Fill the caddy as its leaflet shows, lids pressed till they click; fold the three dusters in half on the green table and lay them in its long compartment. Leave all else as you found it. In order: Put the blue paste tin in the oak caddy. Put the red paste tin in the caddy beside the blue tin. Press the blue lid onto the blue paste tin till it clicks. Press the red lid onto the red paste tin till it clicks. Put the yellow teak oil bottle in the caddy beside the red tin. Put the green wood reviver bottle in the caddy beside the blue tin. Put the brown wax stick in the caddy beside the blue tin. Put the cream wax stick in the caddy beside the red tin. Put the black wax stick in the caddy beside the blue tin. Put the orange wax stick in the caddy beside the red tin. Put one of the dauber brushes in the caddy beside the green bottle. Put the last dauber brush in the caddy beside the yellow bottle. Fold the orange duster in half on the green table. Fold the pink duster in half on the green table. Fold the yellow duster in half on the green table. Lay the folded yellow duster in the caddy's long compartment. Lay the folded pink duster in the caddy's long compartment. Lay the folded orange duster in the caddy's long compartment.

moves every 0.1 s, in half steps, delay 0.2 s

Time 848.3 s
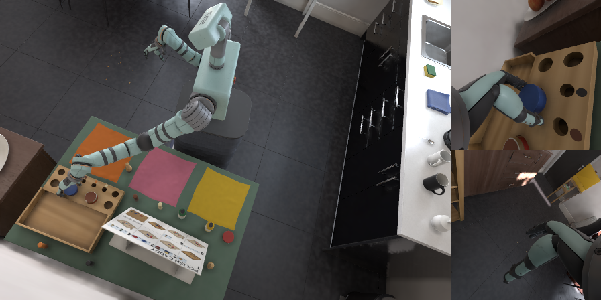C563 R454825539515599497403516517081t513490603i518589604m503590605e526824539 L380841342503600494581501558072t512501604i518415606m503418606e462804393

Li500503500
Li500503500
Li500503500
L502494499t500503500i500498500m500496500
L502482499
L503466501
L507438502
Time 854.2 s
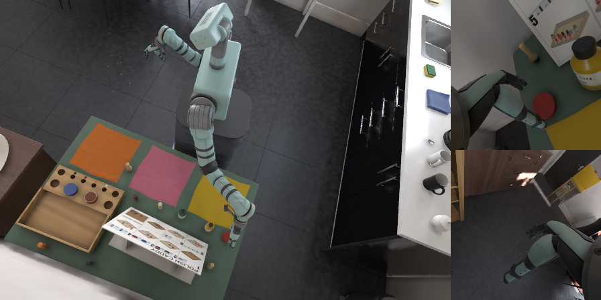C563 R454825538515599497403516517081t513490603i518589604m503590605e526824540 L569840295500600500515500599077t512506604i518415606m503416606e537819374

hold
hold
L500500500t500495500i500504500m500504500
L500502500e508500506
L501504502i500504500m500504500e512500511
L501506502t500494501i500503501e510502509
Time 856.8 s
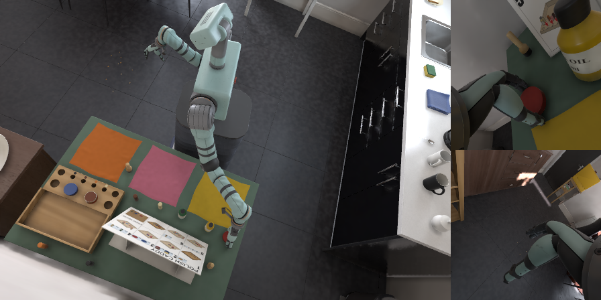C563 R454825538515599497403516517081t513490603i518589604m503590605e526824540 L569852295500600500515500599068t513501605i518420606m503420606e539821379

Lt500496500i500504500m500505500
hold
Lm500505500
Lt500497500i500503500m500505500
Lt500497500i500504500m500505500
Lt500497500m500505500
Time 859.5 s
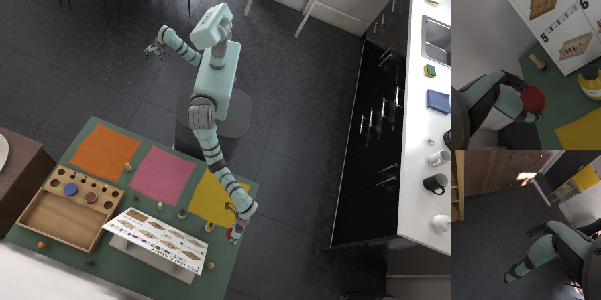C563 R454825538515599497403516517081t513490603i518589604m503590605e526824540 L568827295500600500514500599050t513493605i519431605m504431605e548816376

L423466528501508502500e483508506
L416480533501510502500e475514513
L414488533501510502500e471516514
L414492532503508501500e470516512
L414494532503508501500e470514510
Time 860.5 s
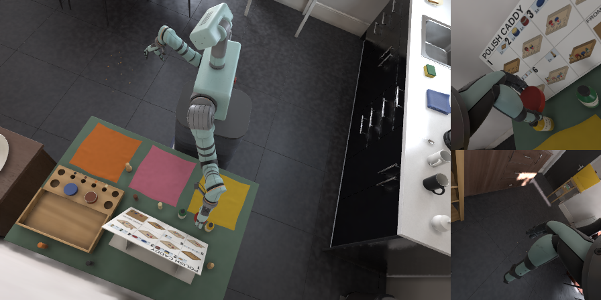C563 R454825538515599497403516517081t513490603i518589604m503590605e526824540 L526811310500600500528500596050t513493605i519431605m504431605e537821379

L414498525501514502500e456506502
L414498525501514502500t503472495e454506503
L413498523501514502500e451504504
L413498523501514502500e451502506
L415498523500514500500e451502506
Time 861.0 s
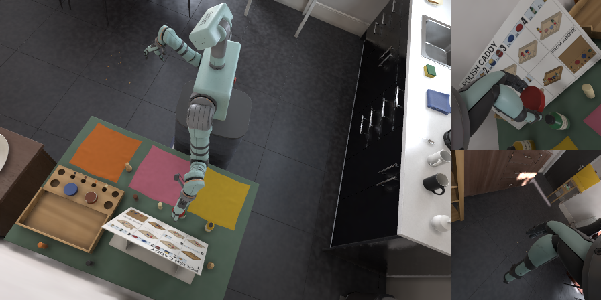C563 R454825539515599497403516517081t513490603i518589604m503590605e526824539 L502811317500600500540500591050t513493605i519431605m504431605e525824381

L415500523500514500500
L413500523501514502500
L415498525501512502500
L415498525501512502500
L415500523501514502500
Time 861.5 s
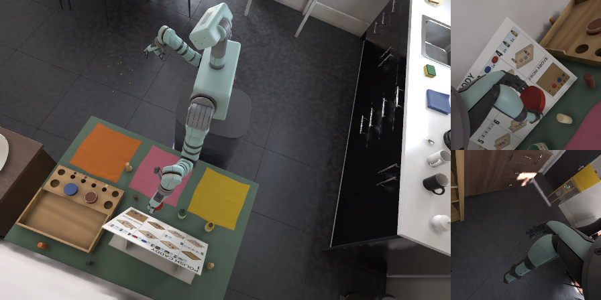C563 R454825539515599497403516517081t513490603i518589604m503590605e526824540 L480812322500600500551500586050t514493605i519431605m504431605e511824382

L416500520501514502500
L415500518499514503500
L413502519499514503500t500472495
L415502516501512502500
L414502515501510502500e471486482
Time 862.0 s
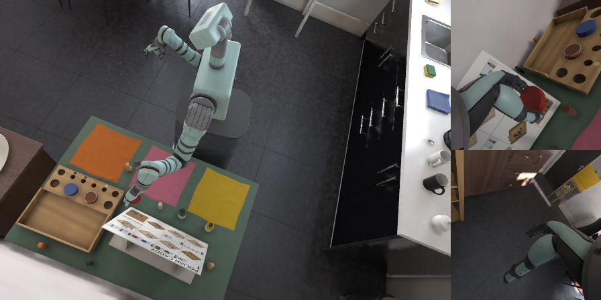C563 R454825539515599497403516517081t513490603i518589604m503590605e526824540 L453813329500600500562500578050t514493605i519431605m504431605e501822382

L413504513499508503500
L414506508499508503500
L415510506501508502500
L415510506501508502500
L417514505499508503500
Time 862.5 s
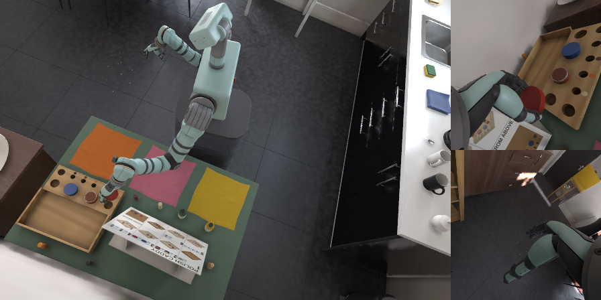C563 R454825539515599497403516517081t513490603i518589604m503590605e526824540 L428815332500600500569500572050t513494605i519431605m504431605e491818378

L425532504499508503500
L439550502
L460558501
L482558502501502504500
L494544500
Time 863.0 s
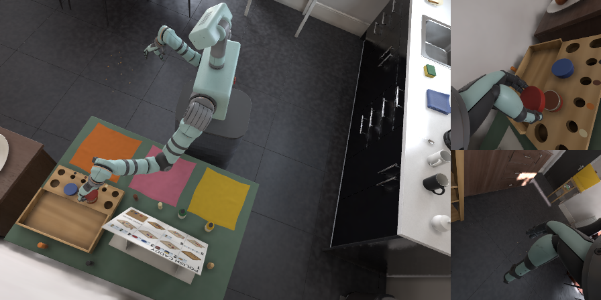C563 R454825539515599497403516517081t513490603i518589604m503590605e526824539 L406824333501600500574499567050t513494605i519431605m504431605e483813374

L500528500
L503512501
hold
hold
hold
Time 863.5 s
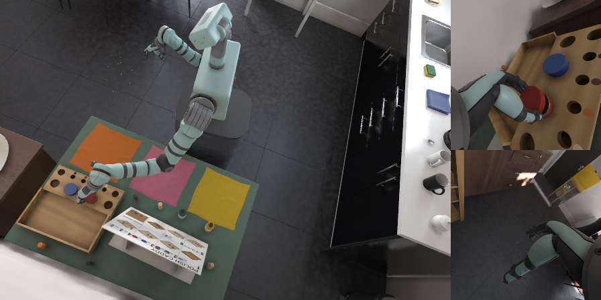C563 R454825538515599497403516517081t513490603i518589604m503590605e526824539 L402834333500600501574500567050t513494605i519431605m504431605e486814373

hold
hold
hold
L504496501
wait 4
L501498502497500499500
L501500502
L501502502499500498500
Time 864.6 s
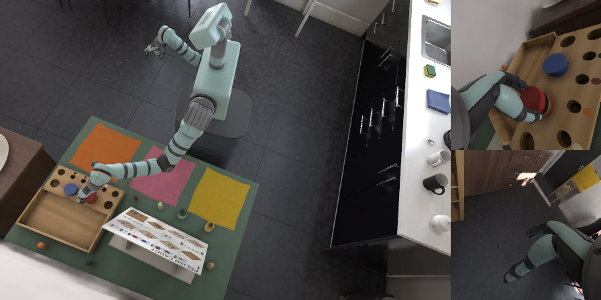C563 R454825538515599497403516517081t513490603i518589604m503590605e526824539 L403835333499600501574500567050t513494605i519431605m504431605e486814373

L501504502499500498500
L501504502497500499500
L501504502497500497500
L501504502
L501502504
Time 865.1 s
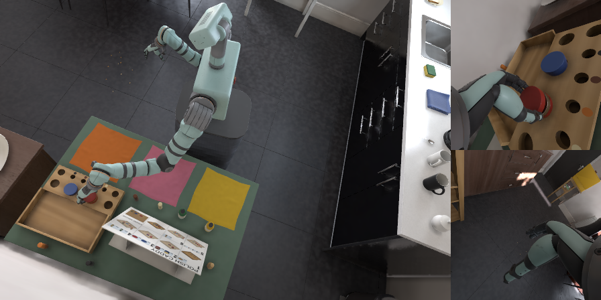C563 R454825538515599497403516517081t513490603i518589604m503590605e526824539 L402836334501600499574500567050t513494605i519431605m504431605e486814373

L501504504
L503504501
L502504499
L502504499
L503504501
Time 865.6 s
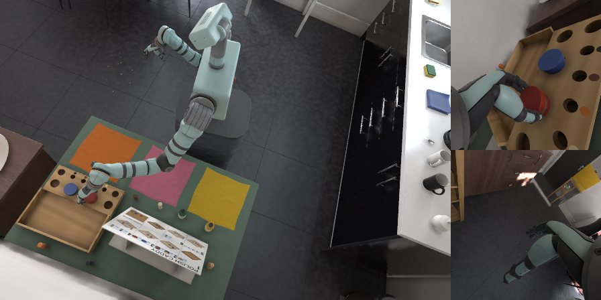C563 R454825538515599497403516517081t513490603i518589604m503590605e526824539 L402838334502600498574499567050t513494605i519431605m504431605e486814373

L503504501
L503504501
L503502501
hold
hold
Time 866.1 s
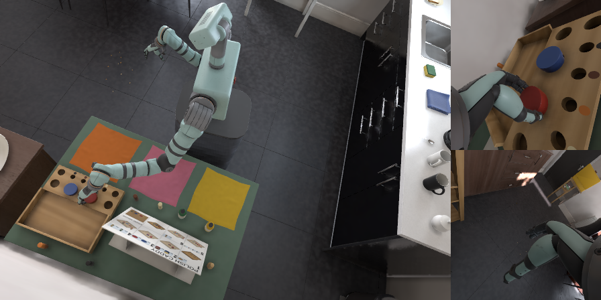C563 R454825538515599497403516517081t513490603i518589604m503590605e526824539 L402840334502600498574499567050t513494605i519431605m504431605e486814373

hold
L502502499t503462490i498523495m500515496
L502508499t504459489i498525495m500516496
L503510501t504459488
L502512499499500498500m501516496
hold
L502514499
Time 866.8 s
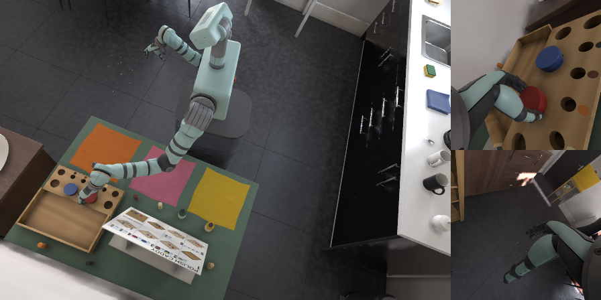C563 R454825539515599497403516517081t513490603i518589604m503590605e526824540 L402841334502600498574500567049t514493605i518431605m503431605e487814373

hold
L502516499
hold
L502518499t502460488i500526494
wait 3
L502520499
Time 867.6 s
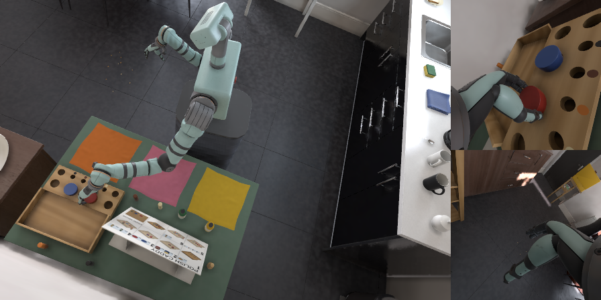C563 R454825539515599497403516517081t513490603i518589604m503590605e526824540 L402841334502600497574501567049t513493604i519431605m503431605e487814373

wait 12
L502516499t502463490i498523495m501514497
L502512499t502465492i498521496m501513498
L502508499t502467493i499520496
L504504499t502468494i499519497m501512498
L504500499t501469494
L502496499t501470494i499518497
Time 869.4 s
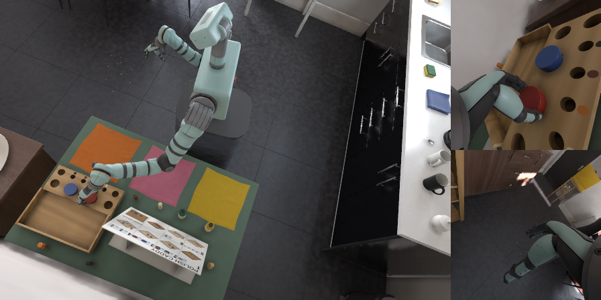C563 R454825539515599497403516517081t513490603i518589604m503590605e526824540 L402841334502600497574500567049t513493604i518431605m503431605e486814373

L502494499t501470495m501511498
L502492499t501471495
L503490501
L503490501
hold
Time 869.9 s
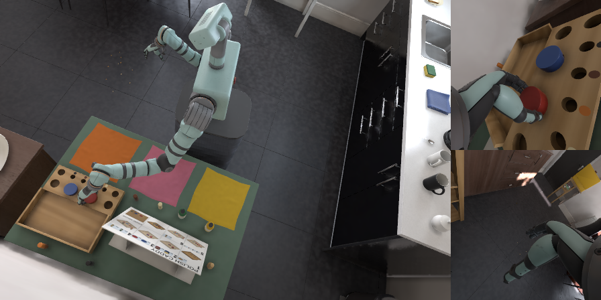C563 R454825538515599497403516517081t513490603i518589604m503590605e526824539 L402841334503600498574499567050t513494604i518431605m503431605e486814373

hold
L503496501
Lt502471495i499517498m500511498
hold
L503498501
L503500501
L503500501
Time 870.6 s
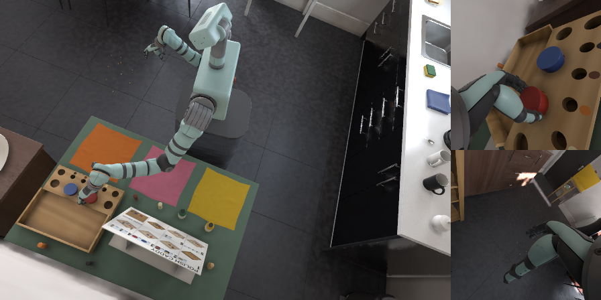C563 R454825538515599497403516517081t513490603i518589604m503590605e526824539 L402840334503600498574499567050t513493604i518431605m503431605e486814373

L503500501
L503502501
hold
hold
hold
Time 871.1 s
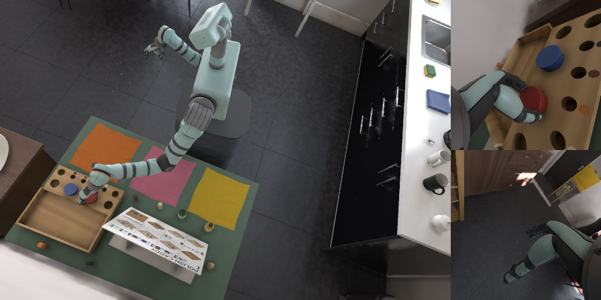C563 R454825538515599497403516517081t513490603i518589604m503590605e526824539 L402841334503600498574500567050t513493604i518431605m503431605e486814373

Lt501485499i500509499m500506499
Lt500499500i500500501m500501500
Lt500501500i500499500m500499500
Lt500501500i500498500m500498500
Lt500501500i500498500m500498500
Lt500502500i500497500m500497500
